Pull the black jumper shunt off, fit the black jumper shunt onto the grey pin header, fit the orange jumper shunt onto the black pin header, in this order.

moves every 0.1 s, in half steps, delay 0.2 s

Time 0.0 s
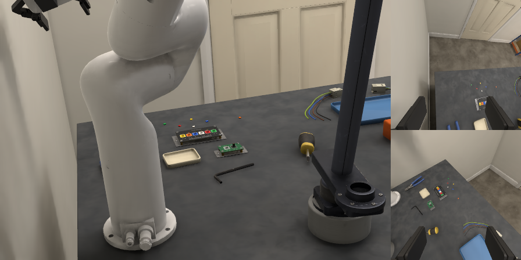C524 R564547540435574517538511592089e642488432 L426551534516576563596474507089e491491422

hold
R498502500
R486508496499494504500 L500500500
R467520487497486508500
R448534479496478512500
R428546468498470516500e499488554
R417560458497466520500e493488568
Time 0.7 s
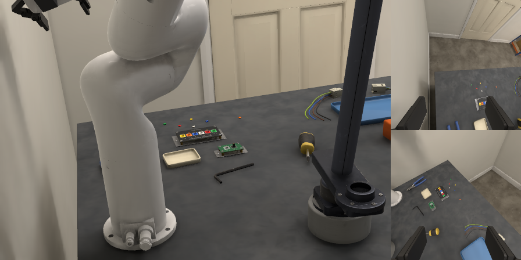C524 R561549540433573514534513593089e642488434 L426551534516576563596474507089e491491422

R408576449497464520500e479488576
R407584443501466520500e466492574
R410592437503468519500e452494570
R418598434508472515500e441500563
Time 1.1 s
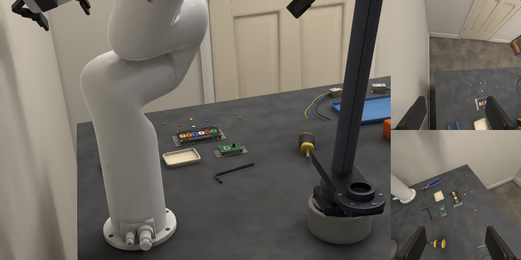C524 R546560532424565497511517598089e639485447 L426551534516576563596474507089e491491422

R432598436513476512500e435502550
R445594442515480508500
R458586450515484506500
R470572457516488504500
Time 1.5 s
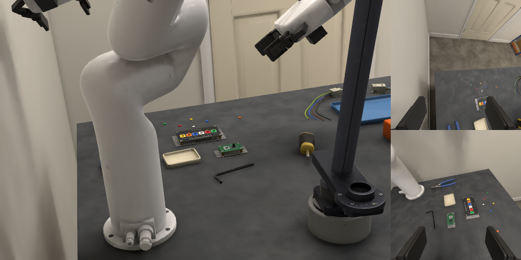C524 R529578519420557483489513599089e628485459 L426551534516576563596474507089e491491422

R480554469514492502500
R489536480510496499500e472506498
R495518491
R498504498502500500500
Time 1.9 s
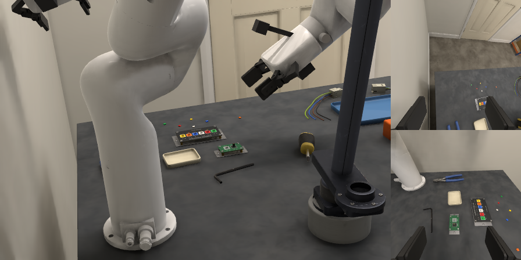C524 R523593511420557482479502598089e617486463 L426551534516576563596474507089e491491422

hold
hold
hold
R500528500500500500460
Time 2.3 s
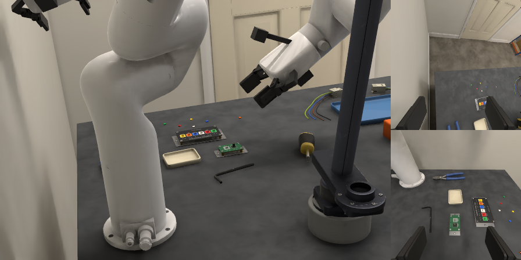C524 R522595510420557482478500598089e615487462 L426551534516576563596474507089e491491422

R500558500500500500460
R502580498500500498460
R500570502
R502548500500500500462
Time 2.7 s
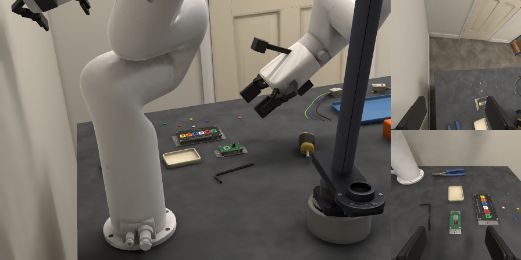C524 R522602509420557482478500598087e610488464 L426551534516576563596474507089e491491422

hold
R500500502
hold
hold
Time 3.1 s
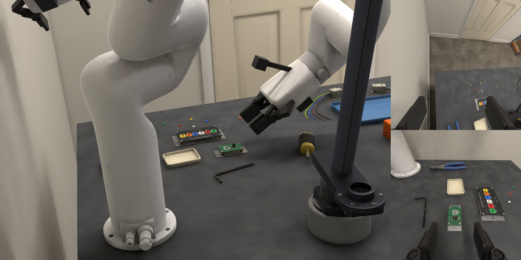C524 R522610510420557482478500598054e602492466 L426551534516576563596474507089e491491422

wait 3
R488504496500500500466
R475510492
R459518486500500500500
R455520488500502500500
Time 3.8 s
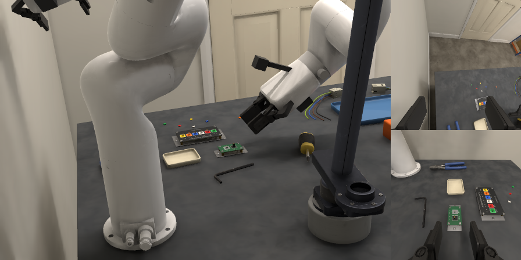C524 R522610510420557482479500598046e602492466 L426551534516576563596474507089e491491422

R461522487e463518493
R471522490
R486522498
R494514499
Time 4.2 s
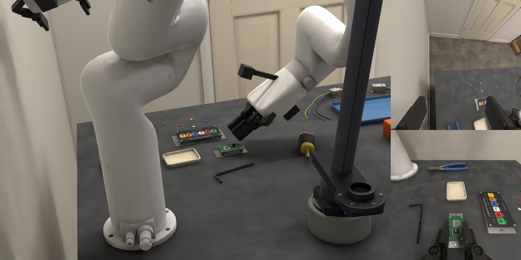C524 R514614507420557482478500598017e595495466 L426551534516576563596474507089e491491422

R500508500
hold
R500502500
hold
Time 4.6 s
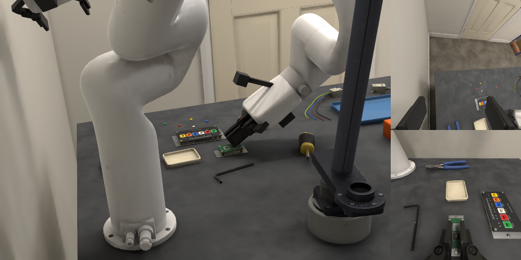C524 R512617507420557483479500598012e592497466 L426551534516576563596474507089e491491422

R500500500500500500488
hold
hold
hold
hold
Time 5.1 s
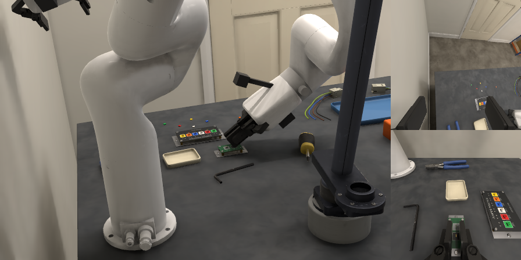C524 R512617507420557483479500598010e591497466 L426551534516576563596474507089e491491422

hold
hold
hold
hold
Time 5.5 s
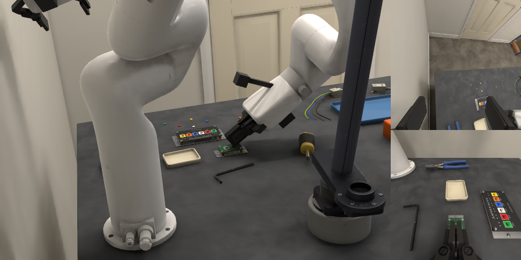C524 R512617507420557483479500598002e591497466 L426551534516576563596474507089e491491422

hold
R500496500
R500494500
R500488500
R500486500
R498484500
R496490499
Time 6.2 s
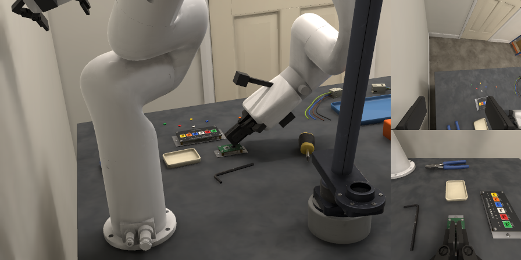C524 R512617507420557483479500598002e592497466 L426551534516576563596474507089e491491422

R490494497
R484498496
R482502496
R484504498
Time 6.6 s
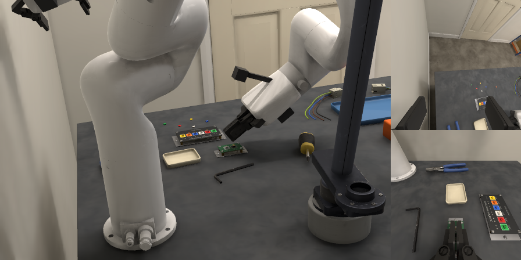C524 R511614507420557483479500598002e594496465 L426551534516576563596474507089e491491422

R490506497
R496506499
hold
hold
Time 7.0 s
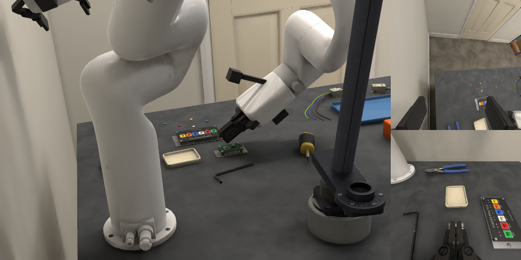C524 R508615506420557483479500598002e592497465 L426551534516576563596474507089e491491422

hold
R500504500
R500506500
R500508500
R500508500
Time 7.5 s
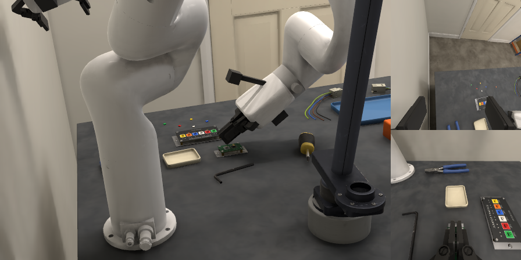C524 R508615506420557483479500598002e591497465 L426551534516576563596474507089e491491422

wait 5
R502504500
R502502500
hold
hold
hold
R500502500
R500504500
hold
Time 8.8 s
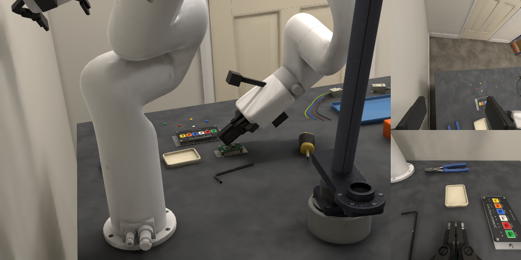C524 R508616506420557483479500598002e591497465 L426551534516576563596474507089e491491422

R500504500
R500504500
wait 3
R500506500
R500510500
R500512500
R500512500
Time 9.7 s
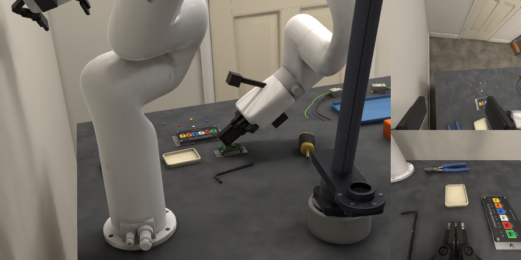C524 R508617506420557483479500598002e590498465 L426551534516576563596474507089e491491422

hold
R500508500
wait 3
R500504500
R500500500
hold
R500498500
hold
hold
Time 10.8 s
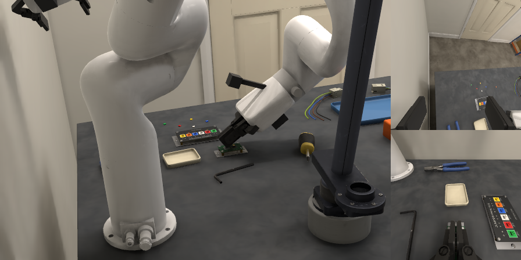C524 R508617506420557483479500598002e590498466 L426551534516576563596474507089e491491422

hold
R500500500
R500502500500500500510
R500502500500500500506
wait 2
R500498500
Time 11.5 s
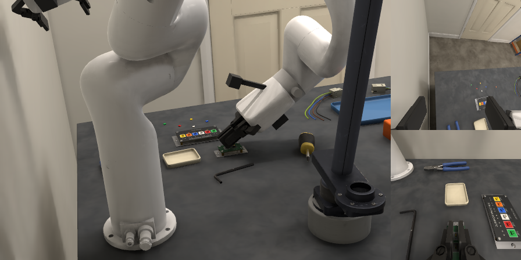C524 R508618506420557483479500598012e590498466 L426551534516576563596474507089e491491422

R500492500
R500482502500500498500
R501472510501502492500
R501470520500504484508
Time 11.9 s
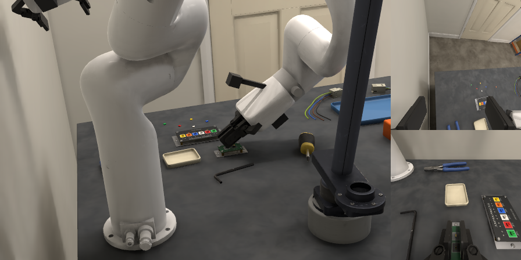C524 R508617506420557483479500598012e590498466 L426551534516576563596474507089e491491422

R504478533499510476500
R507488539496516471500
R508498542492524471500
R506502541490528472500
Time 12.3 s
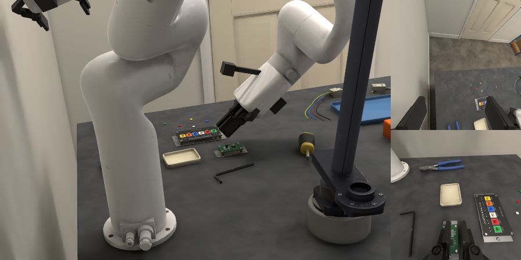C524 R509612510427567486484503599019e594495464 L426551534516576563596474507089e491491422

R509508538487530474500
R509508538487530474500
R510506542487530474500
R509508540487530474500
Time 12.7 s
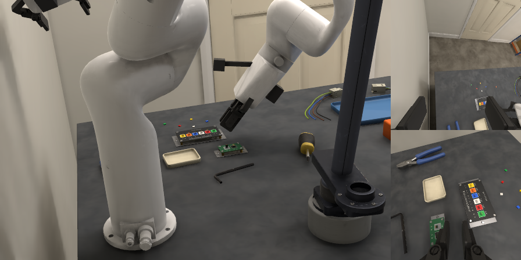C524 R510612518438578493504512599020e593496463 L426551534516576563596474507089e491491422

R511506540489530474500e475514491
R509508538487530474500
R507506537487530474500
R510506542488530472500
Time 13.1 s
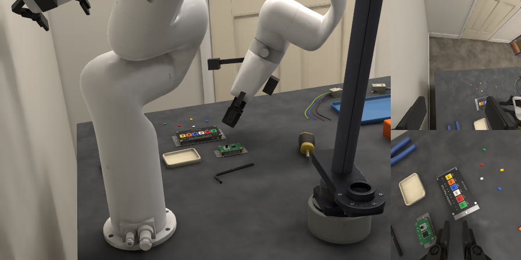C524 R512614526452588497526517595020e589498463 L426551534516576563596474507089e491491422

R509506538488530472500
R509506538487530474500
R513508538487530474500
R509506538487530474500
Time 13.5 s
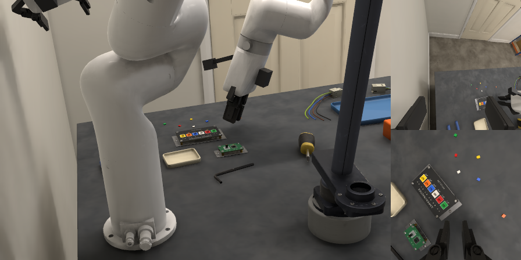C524 R514615534469595498548518586020e583502462 L426551534516576563596474507089e491491422

R509504540487530474500
R511506540487530474500
R511506538487530474500
R509506536487530474500e467554532
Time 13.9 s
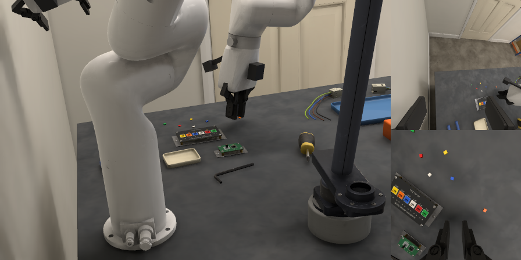C524 R516616541485599494568515572020e577509464 L426551534516576563596474507089e491491422

R509504538487528474500
R509506536487528474500
R509504534489524478500
R507504523492520483500
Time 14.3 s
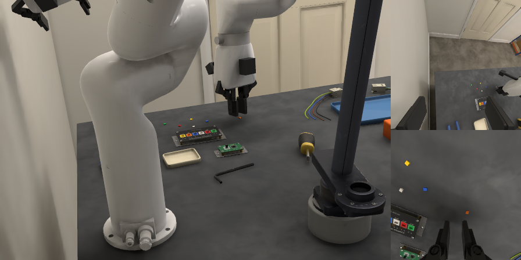C524 R518617549501599487583506556020e570519470 L426551534516576563596474507089e491491422

R504502515495512491500
hold
hold
hold
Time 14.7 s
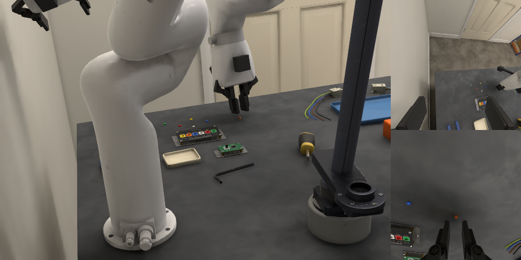C524 R519618553510598482589500545020e568527478 L426551534516576563596474507089e491491422

hold
hold
R501498496506490503500
R503498492513480508500
R503496490516474512500
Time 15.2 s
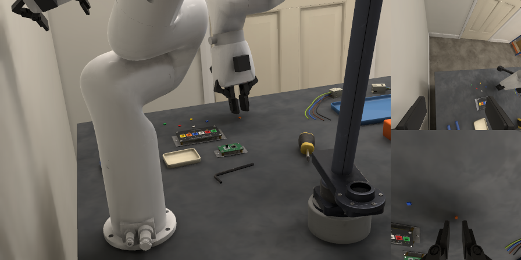C524 R519618553509598482589500546020e569527478 L426551534516576563596474507089e491491422

R507498491516474512500
R509498493519476511500
R504498488517470510500e510470459
R503498492511442508500e511476479
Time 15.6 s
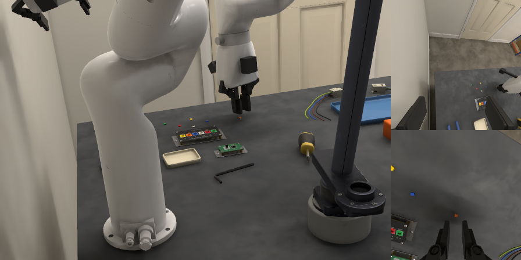C524 R520617552504600493580501560020e570521471 L426551534517576563596473507089e491491422

R502498500503412505500e514482502
R500498502502394502500e516484516
R500502500500388500500e516486518
R498500500500388500500e516486518
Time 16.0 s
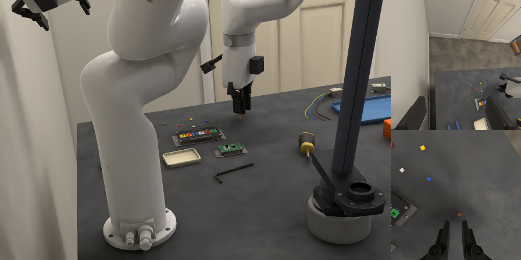C524 R520617551500600500546500589020e572515467 L426551534516576563596473507089e491491422

R500500500500388500500e515488520
R500500500500390500500
R500500500500390500500
R500500500500390500500
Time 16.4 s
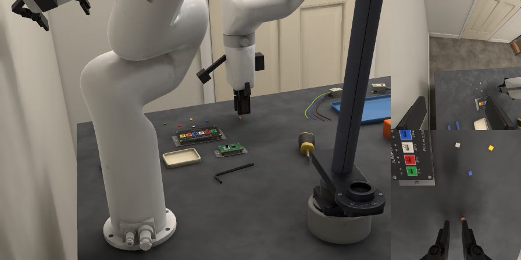C524 R520617551500600500470500596020e575513470 L426551534516576563596474507089e491491422

R500498500500390500500e516490516
R500500500500390500500e514492514
R498500498500388500500e516492516
R502500502500390500500e517492521
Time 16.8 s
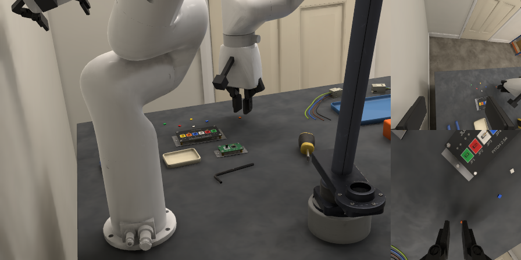C524 R520617551500600500413500549020e579510475 L426551534516576563596474507089e491491422

R500498500500392500500e518492519
R500500498500406500500e514494516
R502502498500424500500e512496514
R500500502500458500500e507498509
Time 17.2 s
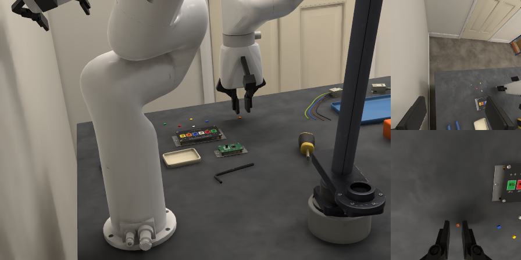C524 R520617550500600500403500477020e582509478 L426551534516576563596474507089e491491422

R500500502500484500500e501500504
hold
hold
hold
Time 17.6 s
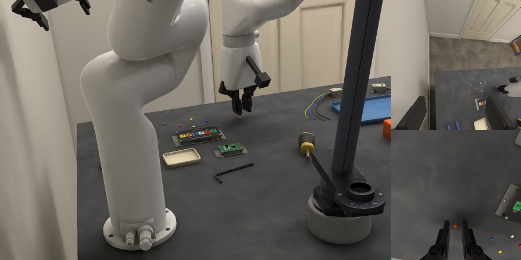C524 R520617551500600500412500452020e584508480 L426551534516576563596474507089e491491422

hold
R500512498500500500492
R502522498500502500500
R503528496
R502520500
R498516502
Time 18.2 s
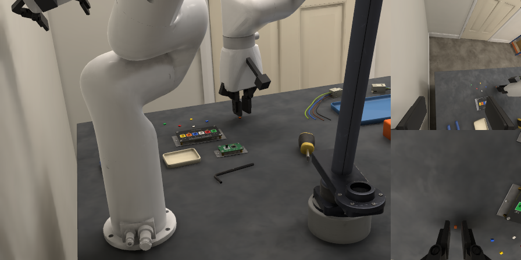C524 R520619550500600500412500452016e583509480 L426551534516576563596474507089e491491422

R500516500
hold
hold
R500504498500500500494
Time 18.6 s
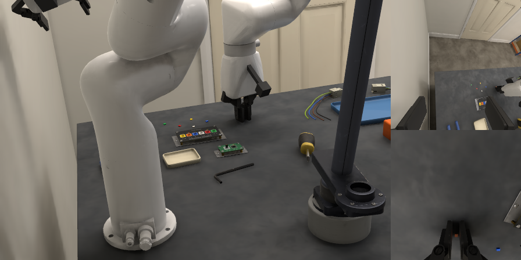C524 R521623551500600500412500453012e582510481 L426551534516576563596474507089e491491422

R500504498500500500494
R500504498500500500494
hold
hold
hold
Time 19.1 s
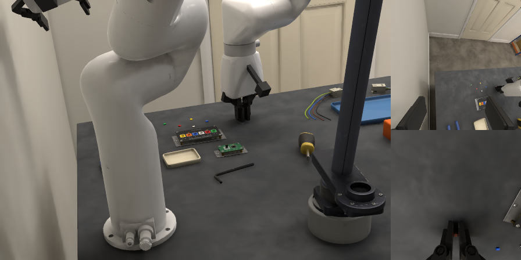C524 R520623551500600500412500453005e582510481 L426551534516576563596474507089e491491422

hold
hold
hold
hold
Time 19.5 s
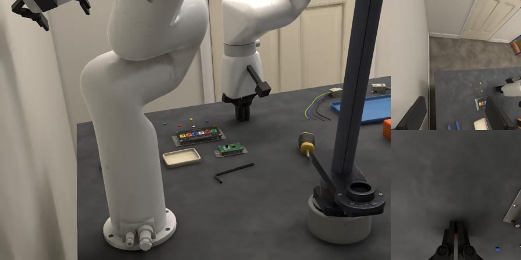C524 R520623551500600501412500453005e582510481 L426551534516576563596474507089e491491422

hold
hold
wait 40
R502492498
R502478498
